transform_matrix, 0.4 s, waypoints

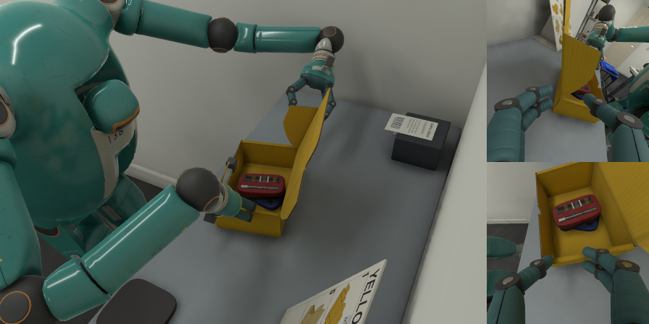R 416 -117 86, 2 58 -81, 97 -20 -12, 44, tips 0 -31 146, 12 30 147, -12 30 147. L 548 158 139, -19 -90 -39, -93 3 37, 45, tips 0 32 146, 12 -31 147, -12 -30 147. Base. Camera 618 -698 759, -20 72 -67, 98 20 -8
right matrix: 0.227 0.974 0.020 0.416 0.790 -0.196 0.582 -0.117 0.570 -0.116 -0.813 0.086; gripper: 0.044; thumb: 0.000 -0.031 0.146; index: 0.012 0.030 0.147; middle: -0.012 0.030 0.147
left matrix: 0.321 -0.929 -0.186 0.548 -0.426 0.034 -0.904 0.158 0.846 0.369 -0.385 0.139; gripper: 0.045; thumb: 0.000 0.032 0.146; index: 0.012 -0.031 0.147; middle: -0.012 -0.030 0.147
base: 0.000 0.000 0.000

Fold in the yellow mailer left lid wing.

right matrix: 0.219 0.975 0.028 0.413 0.800 -0.196 0.568 -0.141 0.559 -0.102 -0.823 0.111; index: 0.012 0.030 0.146
left matrix: 0.220 -0.967 -0.125 0.488 -0.648 -0.049 -0.760 0.173 0.729 0.248 -0.638 0.135; thumb: 0.000 0.031 0.146; index: 0.012 -0.031 0.146
